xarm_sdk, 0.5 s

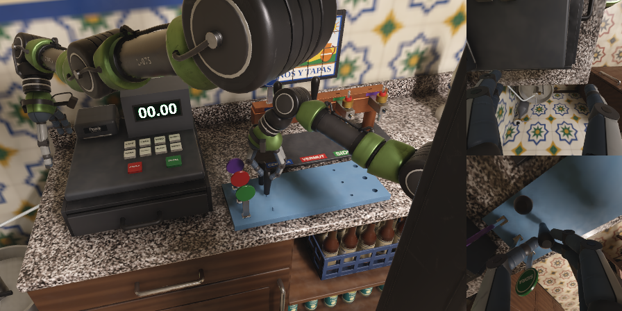R 487 89 1016, -3 -5 -100, -43 -90 5, 15, tips 0 -16 144, 12 17 146, -12 16 146. L 580 627 1149, 0 0 -100, -99 12 0, 126, tips 0 75 145, 12 -74 147, -12 -74 147. Base. Camera -289 327 1687, 79 -15 -60, -21 -98 -4
right.set_servo_cartesian([486.6, 89.3, 1015.7, 176.9, 0.3, -25.2])
right.set_gripper_position(103)
right.move_thumb(0.0, -15.8, 144.2)
right.move_index(11.5, 17.3, 146.4)
right.move_middle(-11.5, 15.9, 145.9)
left.set_servo_cartesian([580.1, 627.4, 1149.4, 179.9, 0.0, -96.9])
left.set_gripper_position(850)
left.move_thumb(0.0, 75.2, 145.4)
left.move_index(11.5, -74.1, 146.5)
left.move_middle(-11.5, -74.1, 146.5)
base.move(0.0, 0.0, 0.0)

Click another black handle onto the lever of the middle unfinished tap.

right.set_servo_cartesian([526.3, 15.8, 1099.7, 177.7, 0.4, -24.8])
right.set_gripper_position(3)
right.move_thumb(0.0, 3.2, 135.1)
right.move_index(11.5, 1.0, 140.1)
right.move_middle(-11.5, 0.0, 139.8)
left.set_servo_cartesian([579.8, 627.6, 1149.3, 179.9, 0.0, -96.9])
